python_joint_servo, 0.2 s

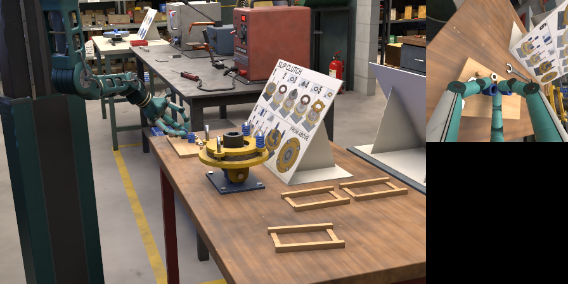R joints -115 -3 86 -27 -44 134, 62 397 48, 65 50 -57, 75 -52 41, 18, tips 0 -21 152, 10 6 148, -17 10 152. Torso joints 824. Base. Camera 1456 -641 529, -74 61 -29, 65 76 -4
arm.servo_j([-2.008, -0.056, 1.506, -0.469, -0.769, 2.332])
arm.gripper.move(0.018)
arm.move_thumb(0.000, -0.021, 0.152)
arm.move_index(0.010, 0.006, 0.148)
arm.move_middle(-0.017, 0.010, 0.152)
torso.move(0.824)
base.move(0.000, 0.000, 0.000)

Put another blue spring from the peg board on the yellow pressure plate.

arm.servo_j([-2.008, -0.057, 1.507, -0.469, -0.770, 2.332])
arm.gripper.move(0.003)
arm.move_thumb(0.000, -0.013, 0.149)
arm.move_index(0.009, 0.005, 0.147)
arm.move_middle(-0.008, 0.005, 0.147)
